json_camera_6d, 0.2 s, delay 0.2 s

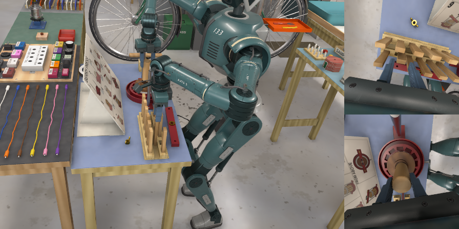R -117 -236 1506, -9 80 60, 93 -14 33, 39. L -56 2 1211, -10 80 59, -19 -60 78, 34. Base. Camera 872, 9 -80 -59
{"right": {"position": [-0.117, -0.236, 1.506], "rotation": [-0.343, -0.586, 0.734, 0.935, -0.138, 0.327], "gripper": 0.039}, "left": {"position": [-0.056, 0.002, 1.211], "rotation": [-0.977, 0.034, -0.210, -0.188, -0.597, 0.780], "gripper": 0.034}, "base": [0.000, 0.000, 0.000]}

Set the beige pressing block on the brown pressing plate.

{"right": {"position": [-0.118, -0.234, 1.507], "rotation": [-0.343, -0.585, 0.735, 0.935, -0.137, 0.327], "gripper": 0.029}, "left": {"position": [-0.056, 0.003, 1.211], "rotation": [-0.976, 0.039, -0.216, -0.197, -0.597, 0.778], "gripper": 0.034}, "base": [0.000, 0.000, 0.000]}
